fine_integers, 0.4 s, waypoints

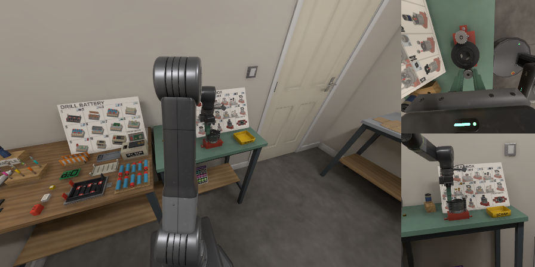R 532 -226 967, 0 0 -100, -100 -2 0, 21. Base. Camera -84 -23 1427, 78 -21 -59, -26 -97 0
53237,-22574,96687,-22418,21992,38,2117,0,0,0

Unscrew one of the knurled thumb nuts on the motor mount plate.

53240,-22596,96710,-29887,9661,62,16,2,0,0
